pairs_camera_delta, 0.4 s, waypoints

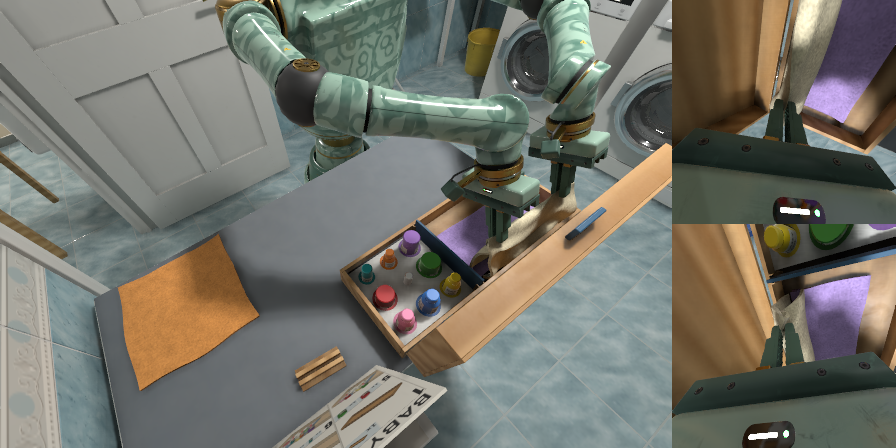R 300 17 569, 29 78 55, -48 -38 79, 6. L 453 -70 620, 30 77 56, -49 -38 79, 5. Base. Camera 1422, -8 -58 -81

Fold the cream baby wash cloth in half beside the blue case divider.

R: position x=-9 y=-2 z=+27 grip=+1 | L: position x=-10 y=-3 z=+26 rotation rx=+0.1 ry=+0.0 rz=+0.0 grip=-1 | base forward=+0 left=+0 turn_left=+0.0
